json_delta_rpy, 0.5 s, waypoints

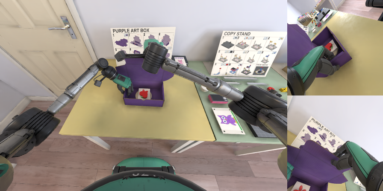R 565 -22 1019, 51 -3 -86, 86 -4 51, 0, tips 15 37 124, 21 50 125, 4 51 124, -13 50 122, -28 52 110. L 519 107 799, 0 -1 -100, 15 99 -1, 5, tips 15 -34 124, 21 -54 126, 5 -54 125, -13 -52 123, -28 -51 109. Base. Head 0 45. Camera 136 0 1282, 61 0 -79, 0 -100 0

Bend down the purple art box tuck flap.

{"right": {"position": {"x": -6.8, "y": -0.8, "z": -12.5}, "rotation": {"roll": -0.8, "pitch": -22.8, "yaw": -0.3}, "thumb": {"thumb_x": 0.9, "thumb_y": 16.0, "thumb_z": -6.0}, "index": {"index_x": -1.1, "index_y": -8.4, "index_z": -3.5}, "middle": {"middle_x": 0.1, "middle_y": -1.2, "middle_z": -0.5}, "ring": {"ring_x": 0.9, "ring_y": -3.1, "ring_z": -2.1}, "little": {"little_x": 0.7, "little_y": -3.2, "little_z": -0.6}}, "left": {"position": {"x": -0.2, "y": 0.6, "z": -0.2}, "rotation": {"roll": 0.0, "pitch": 0.1, "yaw": 0.1}, "grip": 0.00, "thumb": {"thumb_x": 1.9, "thumb_y": -16.7, "thumb_z": -6.0}, "index": {"index_x": -0.8, "index_y": 10.1, "index_z": -3.8}, "middle": {"middle_x": -0.2, "middle_y": 3.9, "middle_z": -1.0}, "ring": {"ring_x": 0.9, "ring_y": 3.6, "ring_z": -1.9}, "little": {"little_x": 0.1, "little_y": 0.4, "little_z": 0.2}}, "base": {"forward": -0.1, "left": 0.0, "turn_left": 0.0}}
